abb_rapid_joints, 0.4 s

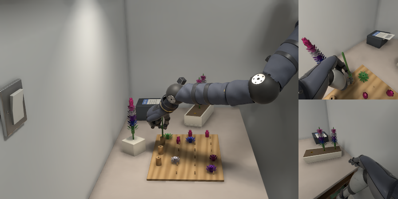R joints -33 18 -24 135 -29 -60 85, 335 -147 104, 34 37 -86, 78 -63 3, 96, tips 15 -12 123, 21 106 124, 4 106 125, -13 107 122, -28 104 102. L joints 35 43 -44 73 72 -40 11, 621 266 86, -3 -42 -91, -100 7 0, 1, tips 15 -35 124, 16 -57 125, 6 -44 67, -10 -40 59, -21 -39 54. Torso joints 772. Camera 115 1601 652, 36 -88 -30, -93 -37 -5
T_ROB_R: MoveAbsJ [-33.2,17.8,-24.1,135.5,-29.4,-60.4,84.7], vmax, fine, tool0;
T_ROB_R: g_MoveTo 96.0;
T_ROB_R: Set_thumb [15.0,-12.1,123.1];
T_ROB_R: Set_index [21.1,105.7,124.2];
T_ROB_R: Set_middle [3.9,106.3,125.3];
T_ROB_R: Set_ring [-12.5,106.7,121.6];
T_ROB_R: Set_little [-28.2,104.4,102.2];
T_ROB_L: MoveAbsJ [35.2,42.9,-43.9,72.5,72.0,-40.2,11.5], vmax, fine, tool0;
T_ROB_L: g_MoveTo 0.8;
T_ROB_L: Set_thumb [14.8,-34.8,123.8];
T_ROB_L: Set_index [16.0,-57.3,125.1];
T_ROB_L: Set_middle [6.4,-43.9,67.2];
T_ROB_L: Set_ring [-9.8,-40.1,59.0];
T_ROB_L: Set_little [-21.1,-39.1,53.8];
Set_torso [771.8];

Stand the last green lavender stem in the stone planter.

T_ROB_R: MoveAbsJ [-33.2,17.9,-24.1,135.5,-29.3,-60.4,84.8], vmax, fine, tool0;
T_ROB_R: Set_thumb [14.9,-12.0,123.1];
T_ROB_R: Set_index [21.1,105.6,124.3];
T_ROB_L: MoveAbsJ [37.0,45.8,-43.4,82.1,66.9,-45.5,21.9], vmax, fine, tool0;
T_ROB_L: g_MoveTo 0.0;
T_ROB_L: Set_thumb [15.9,-47.8,119.2];
T_ROB_L: Set_index [18.2,-44.6,120.3];
T_ROB_L: Set_middle [6.4,-43.9,64.2];
T_ROB_L: Set_ring [-9.9,-40.9,57.8];
T_ROB_L: Set_little [-21.1,-40.1,51.8];
